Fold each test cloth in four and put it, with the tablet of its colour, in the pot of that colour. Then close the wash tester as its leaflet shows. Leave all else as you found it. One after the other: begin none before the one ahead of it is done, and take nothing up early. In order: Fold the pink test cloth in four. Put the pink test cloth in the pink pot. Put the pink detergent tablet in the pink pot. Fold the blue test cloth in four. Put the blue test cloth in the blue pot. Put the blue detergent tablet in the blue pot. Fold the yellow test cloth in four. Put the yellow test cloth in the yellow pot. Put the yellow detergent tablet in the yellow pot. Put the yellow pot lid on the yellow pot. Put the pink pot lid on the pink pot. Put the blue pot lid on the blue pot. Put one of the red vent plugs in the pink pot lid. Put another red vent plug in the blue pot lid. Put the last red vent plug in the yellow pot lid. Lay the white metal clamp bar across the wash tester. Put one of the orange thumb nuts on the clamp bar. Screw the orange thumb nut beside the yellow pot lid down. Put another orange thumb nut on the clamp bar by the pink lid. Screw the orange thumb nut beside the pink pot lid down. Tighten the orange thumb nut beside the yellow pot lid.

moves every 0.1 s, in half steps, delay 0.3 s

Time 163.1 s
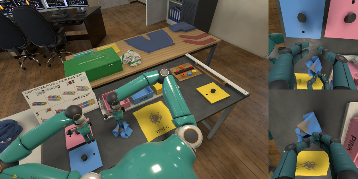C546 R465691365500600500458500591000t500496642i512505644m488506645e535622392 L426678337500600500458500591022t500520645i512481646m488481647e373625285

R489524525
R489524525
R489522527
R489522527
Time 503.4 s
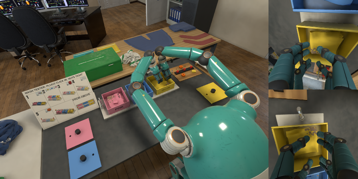C546 R556677458522597495540486409020t500481645i512518647m488518647e612625434 L538677450526596497461514591020t500519646i512482647m488482647e497634383

R498490504502500504500
hold
hold
R502494502500500502500 L496492498498502502500
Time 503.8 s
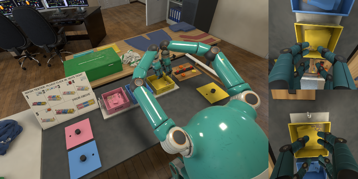C546 R555670460512599502542496409022t500480645i512519647m488519647e617620434 L537671452516599504458503591021t500520646i512481647m488481647e499629383

R504484504500502506500t500498500i500502500m500502500 L490484494498502508500t500502500i500499500m500498500
R510472510497504514500 L480470491495506516500
R517464515495504520500t500498500i500502500m500503500 L473460489493510522500t500502500i500498500m500498500
R527470519495508518500 L469462488495514524500
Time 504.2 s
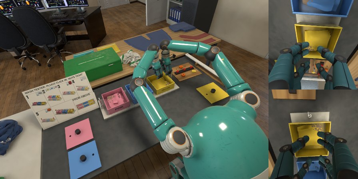C546 R555669461510600502542497409022t500480645i512519647m488519647e619620435 L536669452514599503459503591022t500520646i512481647m488481647e500627383

R535482524497512514500t500498500i500502500m500502500e550490506 L465472486495520522500t500502500i500498500m500498500
R547494528500514506500 L463484486497528514500i500498500
R561498533500516500500t500498500i500502500m500502500 L465492486498536504500t500503500i500497500m500497500
R570500537500518496500 L465496486498538500500i500498500
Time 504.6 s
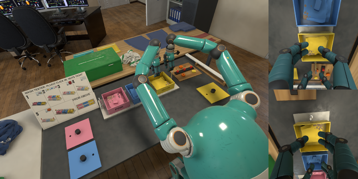C546 R560663465497600499536500407027t500478646i512521647m488522647e629618436 L529662449498600499469501595026t500522646i512479647m488479647e504622382

R578500540500518496500t500498500i500502500m500502500 L467498486500538498500t500502500i500498500m500497500
R582500540500520496500i500502500e554498501 L469496486500538498500
R582500540502520496500t500498500i500502500e552498498 L469496486500538498500t500502500i500498500m500498500
R578500540502518496500m500501500e546502498 L467498486500536500500
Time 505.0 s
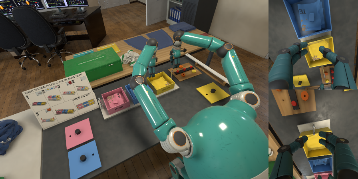C546 R575662473498600499524500403031t500476646i512523647m488524647e640619438 L521660446496600499496501600032t500525646i512476647m488476647e498622379

R576504538500516496500e540506500 L467498488498536500500t500503500i500497500m500498500
R574508538500516498500e540508500 L470496491498538498500
R574514538500518500500e540510500 L473498489500538498500t500502500i500497500m500498500
R574518538500518500500 L473498489500538498500
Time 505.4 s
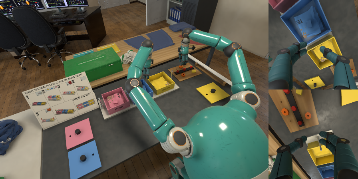C546 R592662482500600500510500401034t500474646i512525647m488525647e651619438 L514660443496600500525501597036t500527646i512474647m488474647e493623376

R572524537500516498500 L473498489500536498500t500502500i500498500m500498500
R568528535500516498500 L474500491498536500500
R565532533500516500500 L474500491498538500500t500503500i500498500m500497500
R557538529502514500500 L476498491500538498500
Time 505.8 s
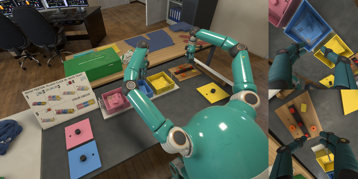C546 R608666490500600500497500400034t500474646i512525647m488525647e659622437 L508659441498600501551501586040t500529646i512471647m488472647e488624373

R549546526502512500500e524514499 L478498493500538498500i500498500m500497500
R541550520500508500500 L480500493500538500500
R531550516500506500500 L482500493500536500500t500502500i500498500e492492490
R522540511 L484500495498532498500e495494488
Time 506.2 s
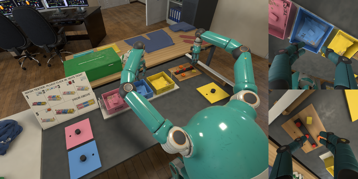C546 R621675496500600500486500401034t500474646i512525647m488525647e666626437 L503659439499600500573500568045t500532646i512470647m488469647e485625370

R512524507500502500500 L488498497500528498500m500499500e496498496
R504512502 L492500498500520500500
L496500498500512500500
R500500500 L498500498
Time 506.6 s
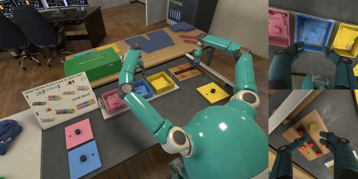C546 R626683499500600500483500401034t500474646i512525647m488525647e668630438 L499659438500600500588500547048t500533646i512468647m488468647e484624369

L500500500500502500500
hold
L500500500
hold
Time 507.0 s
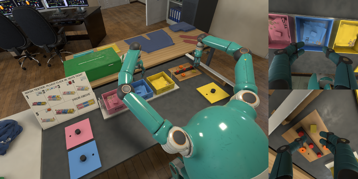C546 R626684499500600500483500401034t500474646i512525647m488525647e668630438 L499659438500600500591500542048t500534646i512468647m488468647e483624368

R500506500500502500500
R502514500
R506528498500504500500
R506540498500508500500
R506550498500508500500
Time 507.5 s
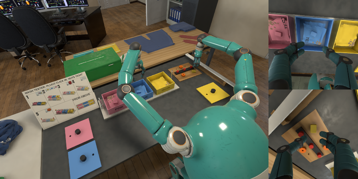C546 R626685499500600500482500402034t500474646i512525647m488525647e669630438 L499659438500600500591500542048t500534646i512468647m488468647e483624368

R504552498500508500500
R502550498
R502544500e500508502
R500532500
